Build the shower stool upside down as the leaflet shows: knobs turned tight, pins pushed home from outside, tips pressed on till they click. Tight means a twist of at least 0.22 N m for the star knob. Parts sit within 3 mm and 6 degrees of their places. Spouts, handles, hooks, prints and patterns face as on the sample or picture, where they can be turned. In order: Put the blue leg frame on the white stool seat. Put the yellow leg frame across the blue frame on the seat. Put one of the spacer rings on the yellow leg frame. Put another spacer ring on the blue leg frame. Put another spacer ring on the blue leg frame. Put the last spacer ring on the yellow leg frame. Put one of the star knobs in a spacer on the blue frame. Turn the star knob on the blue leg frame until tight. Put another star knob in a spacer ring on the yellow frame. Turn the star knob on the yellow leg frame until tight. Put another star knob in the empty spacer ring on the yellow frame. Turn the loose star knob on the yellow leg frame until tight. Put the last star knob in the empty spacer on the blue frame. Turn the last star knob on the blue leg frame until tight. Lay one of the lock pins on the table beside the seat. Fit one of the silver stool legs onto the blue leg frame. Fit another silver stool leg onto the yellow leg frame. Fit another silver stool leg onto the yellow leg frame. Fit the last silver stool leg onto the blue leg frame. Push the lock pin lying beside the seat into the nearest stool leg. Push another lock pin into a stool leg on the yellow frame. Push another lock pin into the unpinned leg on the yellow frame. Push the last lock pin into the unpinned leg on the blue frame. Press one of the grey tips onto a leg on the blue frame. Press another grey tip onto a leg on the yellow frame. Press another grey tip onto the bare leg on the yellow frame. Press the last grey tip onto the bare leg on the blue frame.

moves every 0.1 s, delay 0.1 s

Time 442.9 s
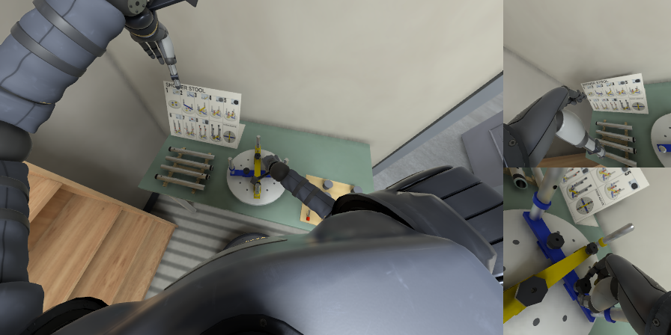C562 R518688346516598506464500593019t514522624i515569625m507545570r490542562l479541556e576627264 L443571361500600500535500406096t515512623i521394624m504394625r487393622l472396602e396552287 E480562

Rt491501500i510500500
Rt485505500i515495500
Rt485508500i515492500
Rt492509500i507491499
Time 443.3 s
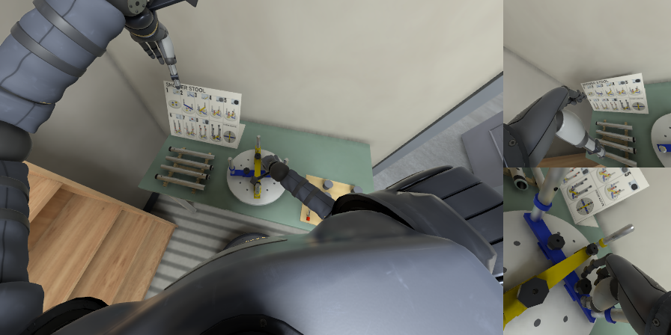C562 R518688346516598507464500593017t502524624i528567626m507545570r490542562l479541556e576627264 L443571361500600500535500406096t515512623i521394624m504394625r487393622l472396602e396552287 E480562

Rt504513500i498488498
Rt512517499i491483495
Rt514517498i490482494
Rt516511499i491485495
